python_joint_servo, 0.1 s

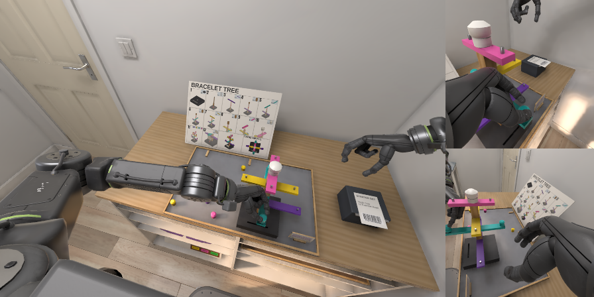R joints 104 63 -112 90 141 -60 -31, 493 -240 298, -38 32 -87, 65 76 0, 41, tips 12 12 104, 20 66 105, 6 66 105, -8 34 55, -18 33 50. L joints 56 47 -85 132 42 -38 75, 347 -33 203, -31 -57 -76, -86 51 -4, 6, tips 13 -26 105, 13 -52 106, 5 -36 61, -8 -34 54, -18 -33 49. Torso joints 805. Base. Camera 130 19 674, 65 17 -74, 26 -97 0
right.servo_j([1.812, 1.107, -1.958, 1.576, 2.458, -1.050, -0.535])
right.gripper.move(0.041)
right.move_thumb(0.012, 0.012, 0.104)
right.move_index(0.020, 0.066, 0.105)
right.move_middle(0.006, 0.066, 0.105)
right.move_ring(-0.008, 0.034, 0.055)
right.move_little(-0.018, 0.033, 0.050)
left.servo_j([0.982, 0.814, -1.484, 2.298, 0.733, -0.663, 1.308])
left.gripper.move(0.006)
left.move_thumb(0.013, -0.026, 0.105)
left.move_index(0.013, -0.052, 0.106)
left.move_middle(0.005, -0.036, 0.061)
left.move_ring(-0.008, -0.034, 0.054)
left.move_little(-0.018, -0.033, 0.049)
torso.move(0.805)
base.move(0.000, 0.000, 0.000)

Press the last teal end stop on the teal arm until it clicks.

right.move_middle(0.005, 0.067, 0.105)
right.move_little(-0.017, 0.033, 0.050)
left.servo_j([0.990, 0.815, -1.480, 2.305, 0.744, -0.669, 1.310])
left.gripper.move(0.000)
left.move_thumb(0.013, -0.031, 0.105)
left.move_index(0.014, -0.044, 0.105)
left.move_middle(0.005, -0.036, 0.062)
left.move_ring(-0.009, -0.034, 0.056)
left.move_little(-0.018, -0.033, 0.050)
